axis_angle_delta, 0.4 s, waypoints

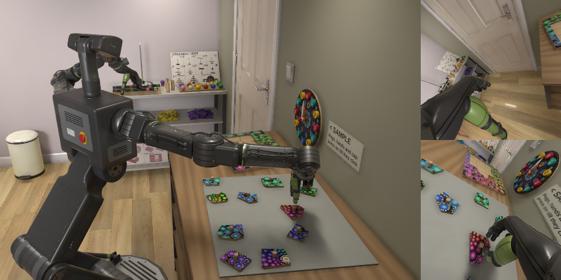R 288 -722 73, 0 0 -100, 87 50 0, 25, tips 15 27 124, 23 67 125, 6 66 125, -10 40 66, -21 39 60. L 412 269 235, 0 0 -100, -100 0 0, 96, tips 15 12 123, 21 -106 124, 4 -106 125, -13 -107 122, -28 -104 102. Base. Camera -719 -1185 748, 70 59 -40, 64 -77 0

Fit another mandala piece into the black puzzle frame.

right position: 0.1 0.1 -4.2; rotation: -0.75 0.46 -0.48 0.2; gripper: 2.5; thumb: 0.0 0.0 0.0; index: 0.0 -0.1 0.0; middle: 0.0 0.0 0.0; ring: 0.0 0.1 -0.1; little: 0.0 0.0 -0.1
left position: 0.0 0.0 0.0; rotation: -0.79 0.62 0.02 0.1
base: 0.0 0.0 0.0
